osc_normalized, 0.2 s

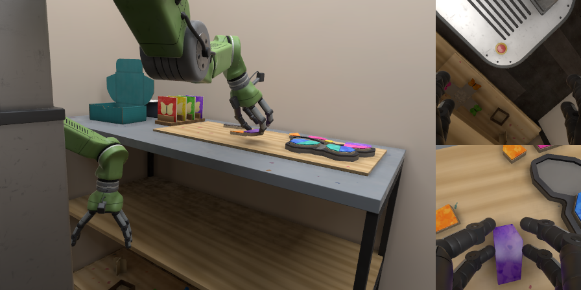R 534 -131 922, 57 -15 -81, -25 -97 1, 27, tips 18 -21 147, 18 21 146, -18 24 148, -18 -24 147. L 175 152 585, -14 0 -99, -70 71 10, 126, tips 18 74 147, 18 -74 147, -18 -74 147, -18 74 147. Base. Camera -280 -544 1058, 80 55 -22, 57 -82 5

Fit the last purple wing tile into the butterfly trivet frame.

[0.263, -0.046, 0.074, 0.000, 0.001, 0.254, 0.57, 0.000, 0.000, 0.000, 0.000, 0.000, 0.000, 0.000, -0.017, -0.003, 0.000, 0.017, -0.004, 0.000, 0.000, 0.000, 0.000, 0.000, 0.000, -1.00, 0.000, 0.000, 0.000, 0.000, 0.000, 0.000, 0.000, 0.000, 0.000, 0.000, 0.000, 0.000, 0.000, 0.000, 0.000]
